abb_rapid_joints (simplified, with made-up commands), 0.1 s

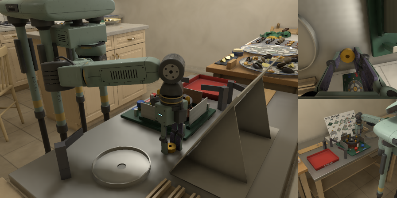R joints 59 100 -84 88 -80 97 -139, 765 -140 21, 0 -1 -100, 20 98 -1, 35. Torso joints 553. Base. Camera 1114 -643 445, -60 70 -40, 76 64 -2
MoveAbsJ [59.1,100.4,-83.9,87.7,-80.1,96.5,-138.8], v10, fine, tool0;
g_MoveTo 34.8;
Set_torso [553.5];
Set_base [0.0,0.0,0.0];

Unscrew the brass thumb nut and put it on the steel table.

g_MoveTo 48.0;
Set_base [-0.1,-0.2,0.0];
